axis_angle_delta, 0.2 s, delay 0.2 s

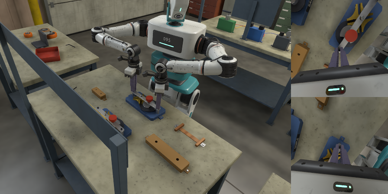R 355 -89 72, 0 0 -100, -99 -13 0, 8. L 401 122 74, 0 0 -100, -87 -49 0, 8. Base. Camera 1233 588 862, -66 -44 -61, -58 82 3

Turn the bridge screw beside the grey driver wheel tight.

right position: 0.1 0.1 -0.1; rotation: 0.00 0.00 -1.00 51.9; gripper: 0.0
left position: -0.1 0.1 0.0; rotation: 0.01 0.00 -1.00 53.0; gripper: 0.0
base: 0.0 0.0 0.0
